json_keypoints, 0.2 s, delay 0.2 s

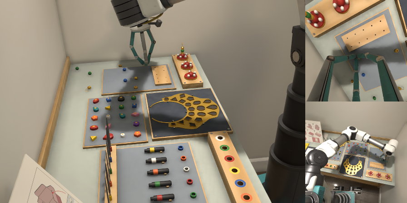R -489 -421 46, 4 8 -100, 41 -91 -6, 6, tips 0 -8 199, 9 6 200, -8 5 200. Base. Camera 787 -716 658, -83 21 -53, 27 96 -4
{"arm": {"points": [-493.6, -430.7, 165.2, -494.5, -409.2, 46.5, -483.7, -433.3, 44.9], "thumb": [0.0, -8.4, 199.3], "index": [9.0, 5.8, 200.3], "middle": [-8.2, 5.3, 199.6]}, "base": [0.0, 0.0, 0.000]}

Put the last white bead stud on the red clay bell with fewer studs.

{"arm": {"points": [-467.3, -432.3, 167.7, -444.1, -375.3, 64.2, -440.9, -393.5, 56.8], "thumb": [0.0, -9.2, 199.2], "index": [3.4, 4.9, 198.8], "middle": [-2.3, 4.6, 197.8]}}
